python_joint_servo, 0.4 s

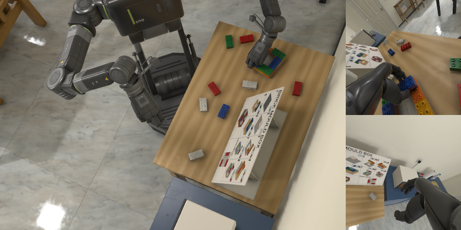R joints 96 28 -62 96 69 -96 46, 509 -81 448, 0 0 -100, 97 26 0, 54, tips 15 12 124, 23 81 125, 6 81 125, -10 40 66, -22 39 59. L joints -40 57 23 110 92 -59 -64, 249 393 48, -2 -1 -100, -54 84 0, 25, tips 14 -28 124, 23 -68 125, 6 -68 125, -11 -43 56, -22 -42 51. Torso joints 354. Base. Camera 1061 42 1801, -36 -4 -93, 27 95 -15
right.servo_j([1.671, 0.497, -1.088, 1.669, 1.196, -1.669, 0.805])
right.gripper.move(0.054)
right.move_thumb(0.015, 0.012, 0.124)
right.move_index(0.023, 0.081, 0.125)
right.move_middle(0.006, 0.081, 0.125)
right.move_ring(-0.010, 0.040, 0.066)
right.move_little(-0.022, 0.039, 0.059)
left.servo_j([-0.706, 0.990, 0.396, 1.928, 1.609, -1.038, -1.113])
left.gripper.move(0.025)
left.move_thumb(0.014, -0.028, 0.124)
left.move_index(0.023, -0.068, 0.125)
left.move_middle(0.006, -0.068, 0.125)
left.move_ring(-0.011, -0.043, 0.056)
left.move_little(-0.022, -0.042, 0.051)
torso.move(0.354)
base.move(0.000, 0.000, 0.000)

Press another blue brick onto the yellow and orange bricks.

right.servo_j([1.671, 0.493, -1.089, 1.666, 1.195, -1.669, 0.805])
right.move_index(0.024, 0.082, 0.125)
right.move_little(-0.022, 0.040, 0.059)
left.servo_j([-0.687, 0.984, 0.366, 1.903, 1.607, -1.027, -1.134])
left.gripper.move(0.011)
left.move_thumb(0.017, -0.061, 0.110)
left.move_index(0.021, -0.050, 0.119)
left.move_middle(0.005, -0.051, 0.118)
left.move_ring(-0.011, -0.043, 0.055)
